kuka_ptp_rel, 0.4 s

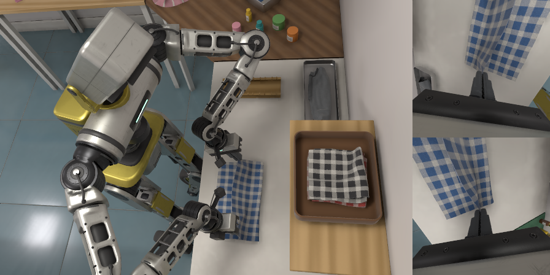R joints 80 52 -112 125 43 -61 -15, 391 -164 74, 37 11 -92, 90 22 39, 2. L joints 78 24 -114 128 43 -87 37, 323 77 74, 38 8 -92, -89 -23 -39, 2. Torso joints 444. Base. Camera 592 -376 1222, -30 38 -88, 92 34 -17

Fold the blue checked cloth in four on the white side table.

R: PTP_REL {A1 -3.97, A2 1.23, A3 -1.29, A4 1.24, A5 -5.54, A6 0.43, A7 2.42}
R: GRIP(0.3)
L: PTP_REL {A1 -3.92, A2 -2.66, A3 -2.16, A4 -0.46, A5 -3.45, A6 -1.36, A7 3.40}
L: GRIP(0.0)
